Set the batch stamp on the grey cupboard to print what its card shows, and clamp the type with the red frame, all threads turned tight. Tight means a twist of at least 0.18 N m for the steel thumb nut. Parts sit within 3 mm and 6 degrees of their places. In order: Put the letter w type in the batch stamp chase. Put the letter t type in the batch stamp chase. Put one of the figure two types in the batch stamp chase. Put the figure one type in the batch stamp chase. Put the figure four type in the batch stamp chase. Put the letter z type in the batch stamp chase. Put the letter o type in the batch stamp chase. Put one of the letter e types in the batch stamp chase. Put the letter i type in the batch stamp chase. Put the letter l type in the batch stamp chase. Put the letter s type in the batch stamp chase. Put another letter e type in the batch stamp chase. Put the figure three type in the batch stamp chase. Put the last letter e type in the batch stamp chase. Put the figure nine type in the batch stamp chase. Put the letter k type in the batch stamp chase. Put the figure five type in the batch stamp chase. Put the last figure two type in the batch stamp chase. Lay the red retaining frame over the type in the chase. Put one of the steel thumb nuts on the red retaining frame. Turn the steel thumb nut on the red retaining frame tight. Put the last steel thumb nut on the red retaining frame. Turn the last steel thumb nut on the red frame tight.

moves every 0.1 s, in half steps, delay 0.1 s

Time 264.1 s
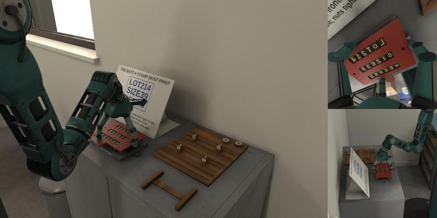C526 R458622443502600500476500403133t500428654i564537654m432539653e430594371

Rt498520502i486491502m529471503
R500502498t498520502i486491502m529471503
R500508498t498520502i486491502m529471503
R500512498t498520502m529471503
R500510500t498520502m529471503
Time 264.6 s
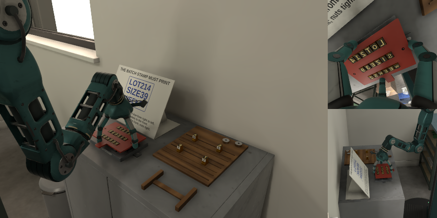C526 R458623443502600500476500403133t500427654i564537654m432539653e430594371

R500508500t498520502m529471503
R500504500t498520502m528472503
R500502500t498520502m528472503
Rt498520502m528472503
Rt498520502i487491503m528472503
Rt498520502i487491503m528472503
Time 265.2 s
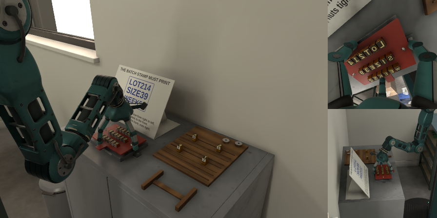C526 R459625443502600500476500403134t500427654i564537654m432539653e430594370

Rt498520502i487491503m528472503
R500500500t499510501i493495501m515487503
Rt500501500i500500499m500500501
Rt500499500i501500500m499500500
Rt500498500i501501500m499501500
Ri502501501m499500501
Rt500498501i502501501m499501501
Rt500492500i504503500m498501501
Rt500492499i505503499m498501500
hold
Ri503502499
R500496500
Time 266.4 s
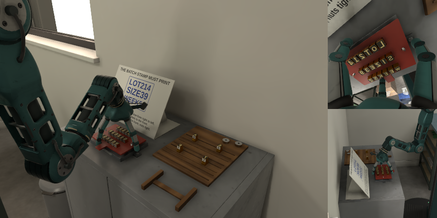C526 R459625443502600500476500403148t500416653i571541653m427542653e430594370

R500486500
R500474500
R500460500
R500464500
R500480500
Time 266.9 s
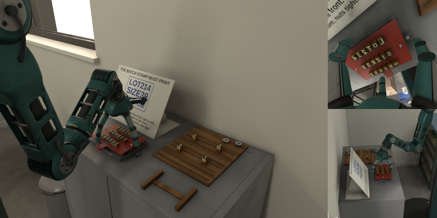C526 R459619443502600500476501403148t500416653i573542653m427542653e431594372

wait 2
R500500500
Rt500499499i499499500m501500500
Rt500516505i487493504m513493504
Rt500518505
Rt500518505i487493504m513493504
